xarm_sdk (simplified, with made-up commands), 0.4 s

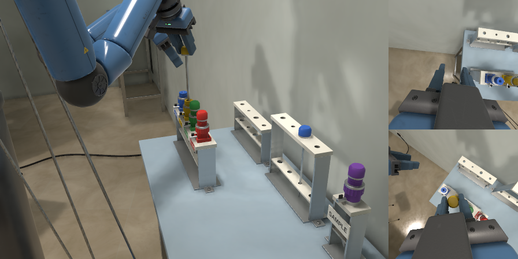R 410 126 343, 36 38 -85, 72 -69 0, 28. L 430 369 245, 52 -5 -85, -8 -100 1, 41. Base. Camera 192 -887 584, 20 88 -43, 97 -24 -4
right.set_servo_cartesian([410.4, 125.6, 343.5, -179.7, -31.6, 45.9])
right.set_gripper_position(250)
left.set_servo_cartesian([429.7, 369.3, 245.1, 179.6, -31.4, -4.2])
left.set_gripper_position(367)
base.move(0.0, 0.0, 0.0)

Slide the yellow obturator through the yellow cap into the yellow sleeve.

right.set_servo_cartesian([410.1, 125.1, 266.2, -179.8, -31.7, 45.9])
right.set_gripper_position(6)
left.set_servo_cartesian([429.7, 369.1, 245.2, 179.6, -31.4, -4.2])
